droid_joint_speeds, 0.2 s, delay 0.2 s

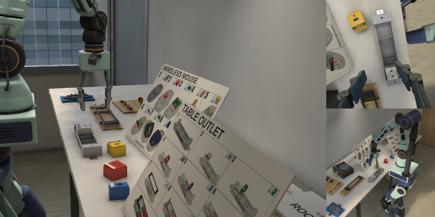R joints -2 9 31 137 -7 35 -55, 298 165 136, 0 1 -100, -100 -5 0, 72. Torso joints 376. Base. Camera 94 -1152 502, 31 91 -27, 95 -32 3

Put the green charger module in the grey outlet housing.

[0.50, -0.09, -0.29, -0.26, 0.13, 0.33, -1.07, 0.48, 0.000, 0.000, 0.000, 0.00]
